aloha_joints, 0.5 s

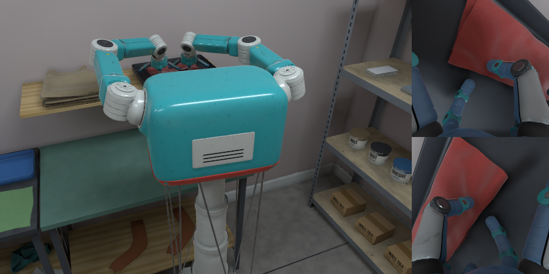R joints 93 18 -81 51 64 -68 -113, 686 -58 1191, 60 -8 -80, -79 11 -61, 26, tips 0 -20 123, 96 0 109, 0 20 123, -93 0 112. L joints 95 33 -88 71 -108 57 59, 664 85 1196, 60 -9 -79, 79 -11 61, 27, tips 0 20 123, 95 0 109, 0 -20 123, -93 0 111. Torso joints 628. Base. Camera -931 257 1858, 81 -20 -55, -24 -97 0
[1.657, 0.573, -1.544, 1.236, -1.891, 0.986, 1.034, 0.21, 0.000, 0.020, 0.123, 0.095, 0.000, 0.109, 0.000, -0.020, 0.123, -0.093, 0.000, 0.111, 1.625, 0.314, -1.412, 0.892, 1.113, -1.181, -1.977, 0.21, 0.000, -0.020, 0.123, 0.096, 0.000, 0.109, 0.000, 0.020, 0.123, -0.093, 0.000, 0.112, 0.628, 0.000, 0.000, 0.000]

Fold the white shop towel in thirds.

[1.717, 0.622, -1.517, 1.335, -1.866, 1.058, 1.071, 0.31, 0.000, 0.027, 0.123, 0.096, 0.000, 0.108, 0.000, -0.027, 0.123, -0.096, 0.000, 0.108, 1.671, 0.399, -1.384, 1.050, 1.128, -1.270, -1.927, 0.31, 0.000, -0.027, 0.123, 0.096, 0.000, 0.109, 0.000, 0.027, 0.123, -0.095, 0.000, 0.109, 0.628, 0.000, 0.000, 0.001]
